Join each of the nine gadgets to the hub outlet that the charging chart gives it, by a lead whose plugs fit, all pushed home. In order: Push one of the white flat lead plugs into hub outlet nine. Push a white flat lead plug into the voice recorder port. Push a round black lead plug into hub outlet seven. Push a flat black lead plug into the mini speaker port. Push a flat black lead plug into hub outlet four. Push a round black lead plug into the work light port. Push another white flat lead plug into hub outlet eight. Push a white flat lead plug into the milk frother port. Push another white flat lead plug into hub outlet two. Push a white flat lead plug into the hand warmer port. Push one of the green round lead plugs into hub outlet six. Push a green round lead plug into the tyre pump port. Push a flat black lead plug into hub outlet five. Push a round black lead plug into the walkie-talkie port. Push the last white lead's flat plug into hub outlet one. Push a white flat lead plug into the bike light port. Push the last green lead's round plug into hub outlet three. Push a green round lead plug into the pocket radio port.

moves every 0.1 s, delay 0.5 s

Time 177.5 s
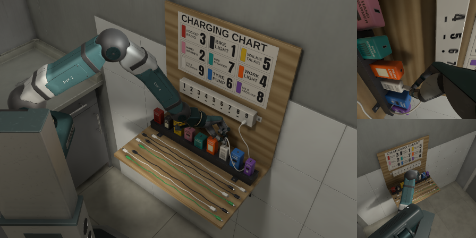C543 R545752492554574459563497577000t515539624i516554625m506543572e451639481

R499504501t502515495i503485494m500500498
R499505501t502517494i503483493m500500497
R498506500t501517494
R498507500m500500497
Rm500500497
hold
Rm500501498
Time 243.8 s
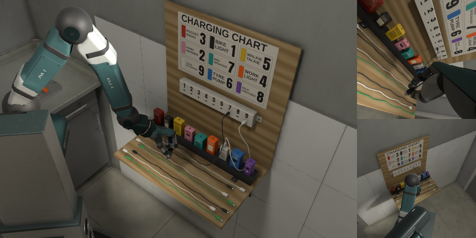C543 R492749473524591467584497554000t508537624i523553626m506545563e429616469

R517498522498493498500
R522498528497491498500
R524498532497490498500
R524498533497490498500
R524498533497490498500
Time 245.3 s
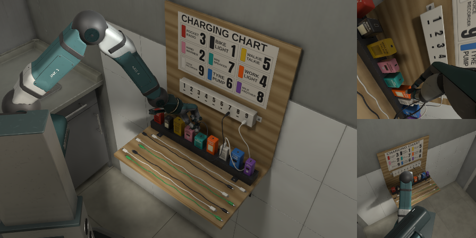C543 R519747506543584468560500580000t507536625i517555627m506545563e436625483

hold
hold
hold
hold
hold
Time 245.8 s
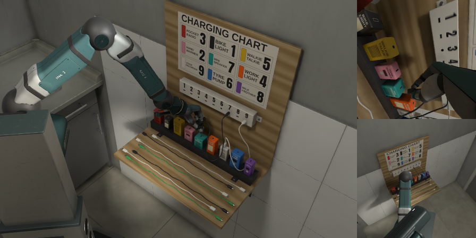C543 R522754511545583468557500582000t507536625i517555627m506545563e441632487

hold
Rt509518494
Rt508517495i503481493
Rt508517495i503482493
Ri501483494
Rt508516495i499485494
Ri499485494
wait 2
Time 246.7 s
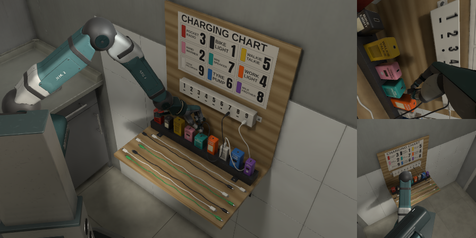C543 R522754511545583469557500582000t508536625i520554627m506545563e441633487

hold
hold
Rt507516495
hold
hold
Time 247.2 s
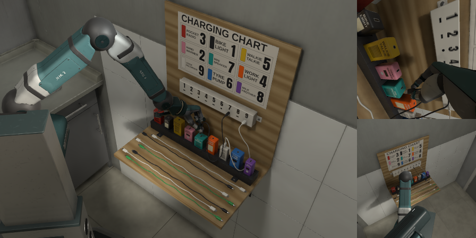C543 R522754511545583469557500582000t508535624i517555626m506545563e441633487

Rt506515496i502485495
hold
hold
hold
hold
hold
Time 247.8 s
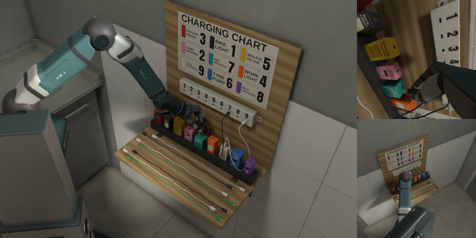C543 R522754511545583469557500582000t508534625i516554626m506545563e441633487

hold
Rt505514496i502488496
hold
Ri502489496
Rt505514497i502490497
hold
Ri501492498
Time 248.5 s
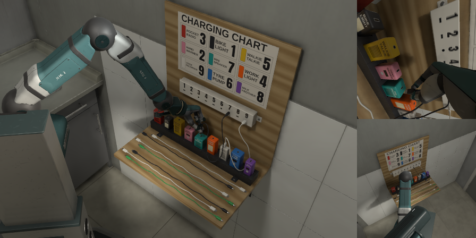C543 R522754511545583469557500582001t508534625i516554626m506545563e441633487

hold
hold
R499497498t505517496i502488496
R497494496t505518495i502487495
R495491494
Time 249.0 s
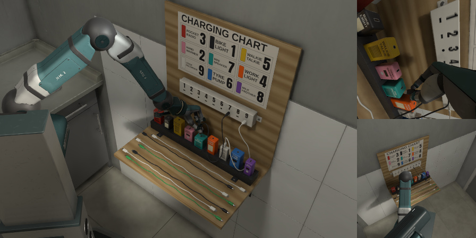C543 R522754511545583469557500582001t508532625i517552626m506545563e441633487

R493488491500501500500
R491489487500502500500
R489491483500503500500
R487495479500503501500
R486498475499504502500
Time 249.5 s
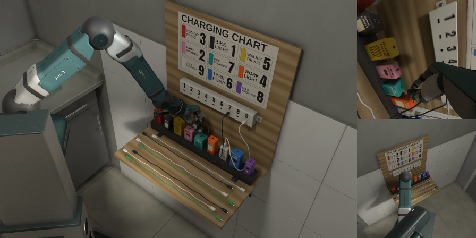C543 R522752510545583468557500582000t507534625i518553626m506545563e441632487

R485501473499504502500
R485502473499504501500
R485501473500505501500
R485501473500505502500
R485501472499505502500t508516496
